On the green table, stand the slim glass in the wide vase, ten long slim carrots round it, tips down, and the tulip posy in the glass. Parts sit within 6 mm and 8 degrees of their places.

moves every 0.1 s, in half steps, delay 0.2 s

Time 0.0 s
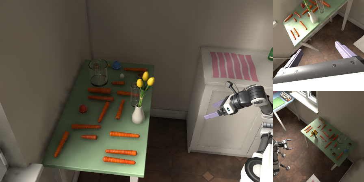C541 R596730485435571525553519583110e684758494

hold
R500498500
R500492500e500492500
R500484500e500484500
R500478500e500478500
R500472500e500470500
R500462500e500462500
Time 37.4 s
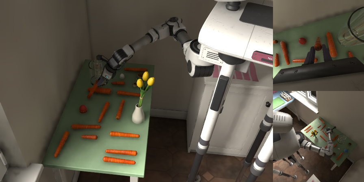C541 R455753559446584505512501599025e559684606

R500482500
R501468502
R501442502496506495500
R501418504492514488500
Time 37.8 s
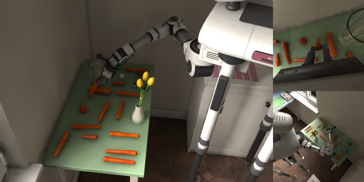C541 R455750559446584505512501599024e559683606

R502400509488526476500
R505390512486536468500
R503384513487544464500
R502384514489546462500
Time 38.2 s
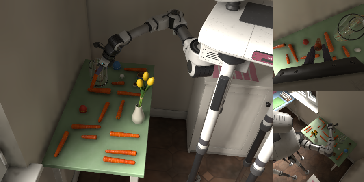C541 R456732561458591506526505596024e558672604

R500392516493540467500
R500406516496530474500e458468470
R499428514498518486500e472488482
R496452511500508494500e485490489
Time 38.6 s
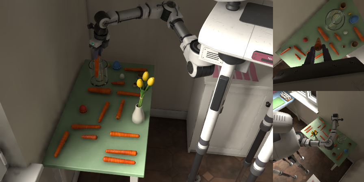C541 R456708564485599509554500584024e548657596

R498476507
hold
R500500500
hold
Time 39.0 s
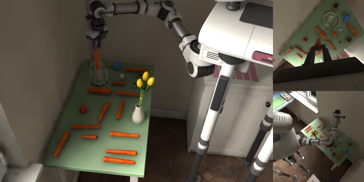C541 R456700566490599510559498581024e544654593

R500500503
R500498518
R501498536
R501498554499502498500
R502500570
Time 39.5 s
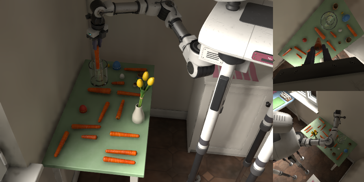C541 R456699569490599510559498581024e544654594

R501502578
R504506578
R503514566500500500500
R502524548
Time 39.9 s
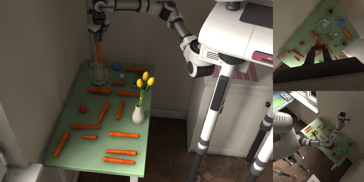C541 R456700584491599509560498580024e547656596

R499534524
R499542508
R500554500
R500566500
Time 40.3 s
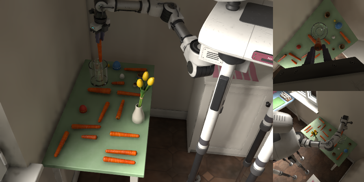C541 R456706592491599509559498580024e549659598

R500578500
R500588500
R502592499
R502590499
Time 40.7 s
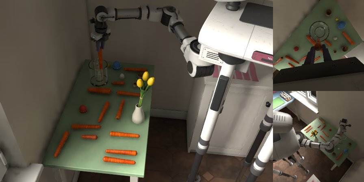C541 R456721592491599509560498580024e550665600

R499580498
R499566498
R500548500
R500532500500500500510
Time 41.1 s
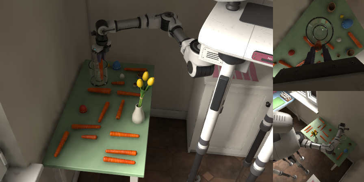C541 R456739591491599508560499580024e550674602

R500514500500500500507
hold
hold
hold
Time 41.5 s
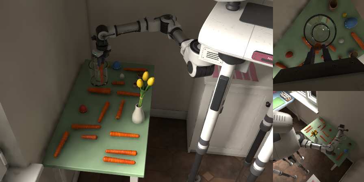C541 R456745591491599508560499580031e549678602

hold
hold
hold
R500478500498498501500
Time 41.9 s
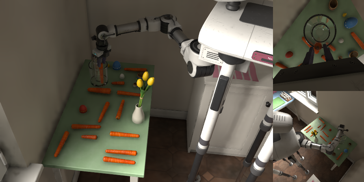C541 R456745591491599508560499580031e549678602

R505460496500496503505
R532472478501486507500e540492513
R557500459500476513500e576510525
R572538452503466519500
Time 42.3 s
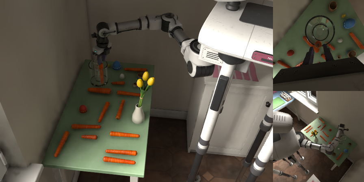C541 R457740591489599508557499582031e551676602

R574566448507458523500
R570586446508456525500
R562590450507458523500
R552590459507466520500
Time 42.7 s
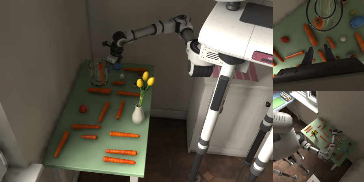C541 R472749580472596507533503594036e570681608

R538586470507474515500
R523570483504486507500
R510550494
R503526497
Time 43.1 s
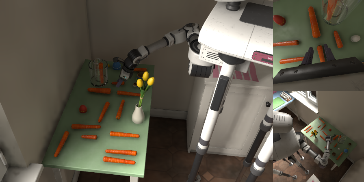C541 R482767572458590503510502599036e585693608

hold
hold
hold
R494514502
R487528503
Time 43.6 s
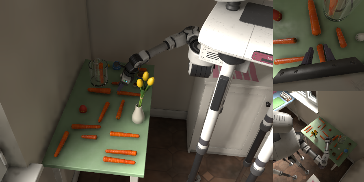C541 R483772571457590503510502599036e587698608

R484538503
R488540502
R493536501
R497528500500500500497
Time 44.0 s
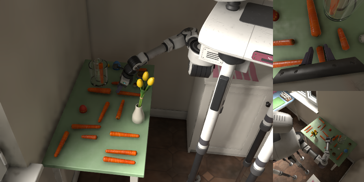C541 R480777571457590502510502599036e584701607

R498516501
R500504500500500500496
hold
R500500500500500500497
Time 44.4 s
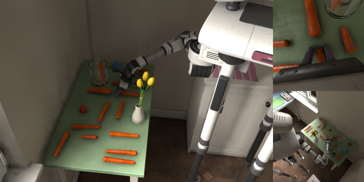C541 R479783571457590502510502599036e583705607

R500500500
R500500500500500500497
hold
R500500500500500500497
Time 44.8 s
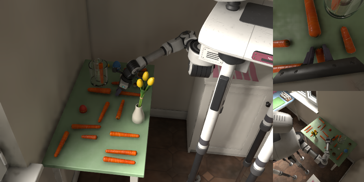C541 R479783571457590502510502599029e583705607

hold
R500496500
R503480500500500497500
R506458500499500493500
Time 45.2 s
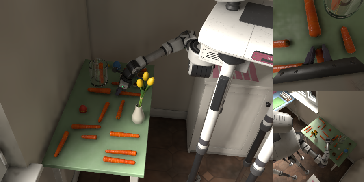C541 R479783571457590502510502599025e583705607

R513436500498500486496
R523424499498500476509
R536420496496500464500
R549422493495500454500
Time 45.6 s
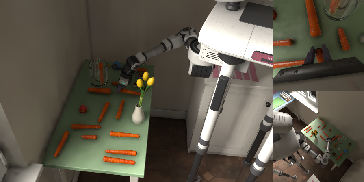C541 R481775572462593502510502599025e582698608

R562432492493500446500
R567442493493500443500
R557458493494500450500
R543474495495500460500
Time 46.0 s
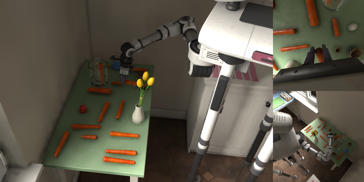C541 R492759571493600499511501599025e575681608

R523490496498500476500
R507498499
R501500502
hold
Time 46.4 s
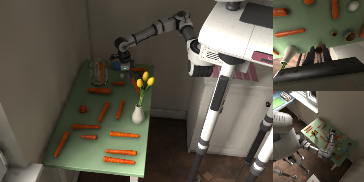C541 R501753570522597496510501599025e568675607

R500500500500500500504
R500498500
R500494500
R500480500
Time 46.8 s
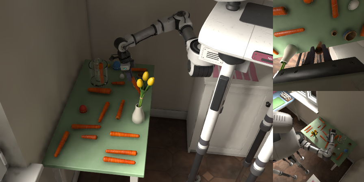C541 R501753570523597497510501599025e568675607

R498464501498498501500
R493436501495490504500
R484412503494478508500
R467400507490462516500
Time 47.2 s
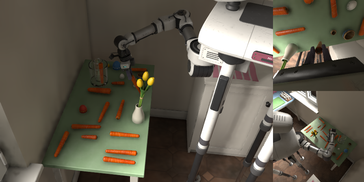C541 R501749570522597496510501600024e569673607

R454400510485448523500
R442406512485440526500
R436416515488438526500
R429422516489438528500
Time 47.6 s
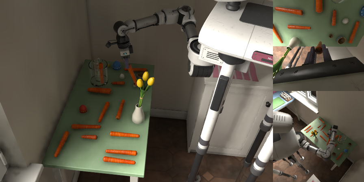C541 R494729572512599494483508598024e572667606

R423424518492440528500
R422428519496448527500
R426436518498458523500
R441452514499474514500
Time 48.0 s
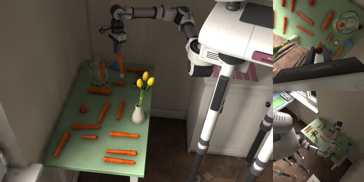C541 R479711575496599487440508579024e567667605

R459466511
R478482505501498502500
hold
hold
